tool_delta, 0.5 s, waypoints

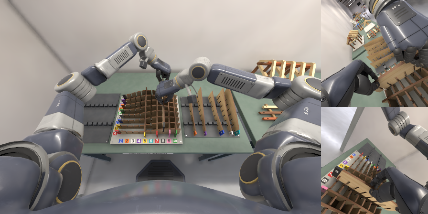R 16 446 319, -4 99 10, -100 -4 2, 1, tips 16 39 124, 24 54 125, 7 55 125, -10 43 56, -22 41 51. L 16 446 454, 0 100 -5, -100 0 0, 0, tips 15 -39 124, 18 -54 126, 6 -43 65, -9 -40 58, -21 -40 53. Base. Head 0 57. Camera 664, 0 84 54, 100 0 0

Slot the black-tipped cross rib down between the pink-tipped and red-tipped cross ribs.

R499500512503499501499t502519493i497489496m499490495r500500500l501499501 L499501512503499501500t503481492i501521491m500498498r499499499l500499498 B500500500
